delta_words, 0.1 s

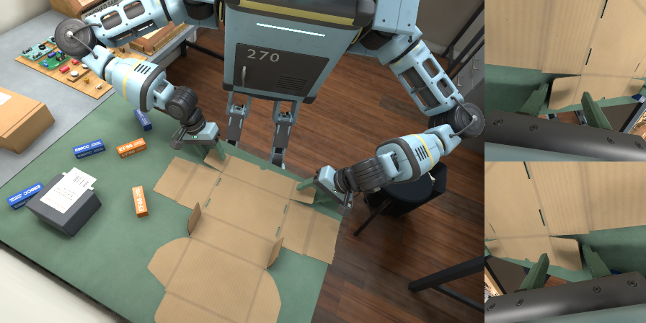R -5 746 536, 45 88 -17, -82 48 31, 60. L 292 746 421, -45 88 18, -82 -48 31, 60. Base. Camera 777, 10 82 57, 99 -12 0

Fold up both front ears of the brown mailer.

R right 12 up 11 near 4 tipaway 0 L left 12 up 11 away 5 tipaway 0 B500500500
